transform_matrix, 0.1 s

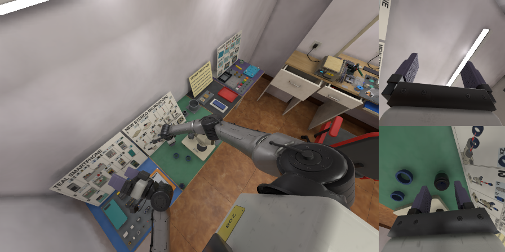R 531 -192 77, 0 0 -100, 97 -24 0, 52. L 425 90 458, 94 31 16, -25 28 93, 94. Base. Camera 203 -46 971, 31 -34 -89, -74 -68 0
right matrix: 0.237 0.971 0.000 0.531 0.971 -0.237 0.000 -0.192 0.000 0.000 -1.000 0.077; gripper: 0.052
left matrix: -0.245 -0.246 0.938 0.425 0.910 0.277 0.310 0.090 -0.336 0.929 0.156 0.458; gripper: 0.094
base: 0.000 0.000 0.000

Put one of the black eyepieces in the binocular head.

right matrix: 0.237 0.972 0.002 0.529 0.972 -0.237 0.000 -0.192 0.001 0.002 -1.000 0.076
left matrix: -0.244 -0.246 0.938 0.425 0.910 0.277 0.309 0.089 -0.336 0.929 0.156 0.458
